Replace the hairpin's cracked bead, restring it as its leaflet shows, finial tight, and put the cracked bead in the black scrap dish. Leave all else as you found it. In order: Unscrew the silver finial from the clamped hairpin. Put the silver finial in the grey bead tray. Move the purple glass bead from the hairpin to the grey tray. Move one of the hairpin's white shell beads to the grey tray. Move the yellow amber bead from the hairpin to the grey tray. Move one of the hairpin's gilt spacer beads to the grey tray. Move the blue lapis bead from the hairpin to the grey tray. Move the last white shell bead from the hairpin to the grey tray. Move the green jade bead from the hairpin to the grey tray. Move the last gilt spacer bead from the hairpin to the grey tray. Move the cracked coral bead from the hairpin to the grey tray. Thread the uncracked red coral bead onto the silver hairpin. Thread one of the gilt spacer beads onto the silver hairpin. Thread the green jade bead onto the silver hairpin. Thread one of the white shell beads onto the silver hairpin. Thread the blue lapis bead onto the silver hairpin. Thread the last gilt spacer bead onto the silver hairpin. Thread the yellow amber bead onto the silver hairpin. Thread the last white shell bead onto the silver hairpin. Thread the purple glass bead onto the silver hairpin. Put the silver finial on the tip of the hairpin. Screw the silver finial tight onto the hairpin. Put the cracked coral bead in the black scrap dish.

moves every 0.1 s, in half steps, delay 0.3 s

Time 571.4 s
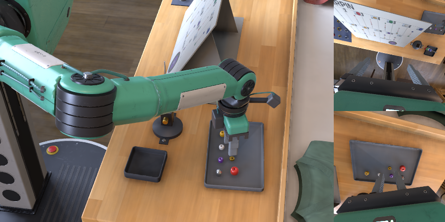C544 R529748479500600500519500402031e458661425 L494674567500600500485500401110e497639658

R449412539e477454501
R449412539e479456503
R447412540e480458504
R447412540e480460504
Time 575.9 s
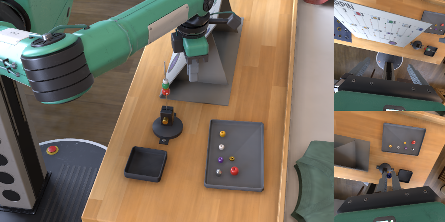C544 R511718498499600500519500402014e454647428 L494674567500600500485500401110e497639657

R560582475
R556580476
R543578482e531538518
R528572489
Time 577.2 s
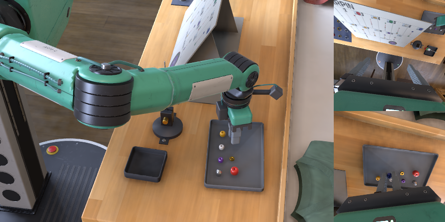C544 R534755489500600500519500402014e467665433 L494674567500600500485500401110e497639657

R498524501
R497520500
R497514500
hold
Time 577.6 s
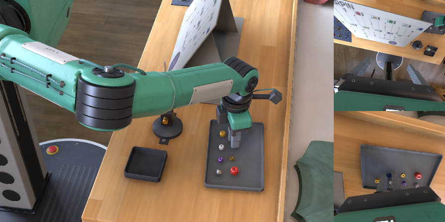C544 R534760489500600500519500402014e468668433 L494674567500600500485500401110e497639657

R498500501
hold
hold
R498498501
R498498501500500500516
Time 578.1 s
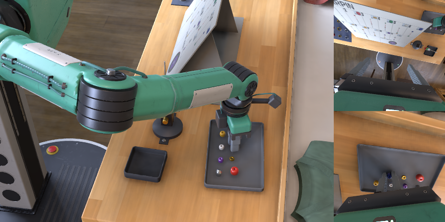C544 R534762489500600500519500402014e468669433 L494674567500600500485500401110e497639657

hold
hold
hold
R498496501
R498490501
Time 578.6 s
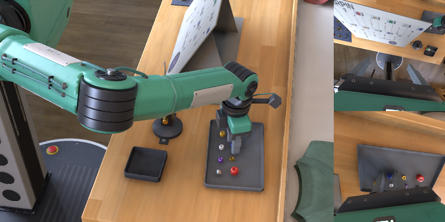C544 R534762489500600500519500402030e468669433 L494674567500600500485500401110e497639657

R498484501
R498476501
R496466501
R490446503
R479430510
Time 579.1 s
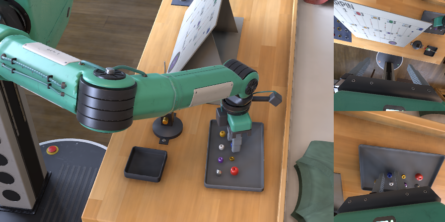C544 R534759489500600500519500402030e468667433 L494674567500600500485500401110e497639657

R462420517e481458493
R449416523e474452491
R441416524e470452489
R440418525
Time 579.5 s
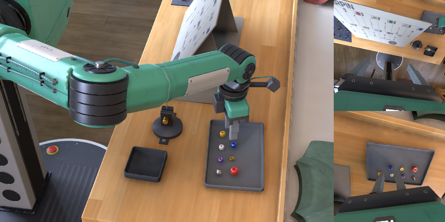C544 R529746491500600500519500402030e464660431 L494674567500600500485500401110e497639657

R441416527
R441416527
R441416527
R441416527
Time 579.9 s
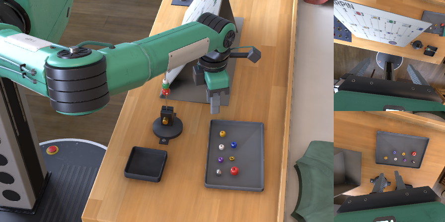C544 R517728496501600500519500402030e456650428 L494674567500600500485500401110e497639658

R440416525e472460501
R440418525e470458502
R437428528e473462502
R440446528
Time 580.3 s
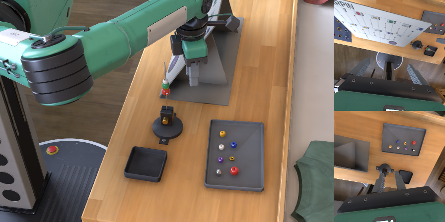C544 R505710501501600500519500402030e449642427 L494674567500600500485500401110e497639657

R454484521
R474522512
R488546505
R496554501
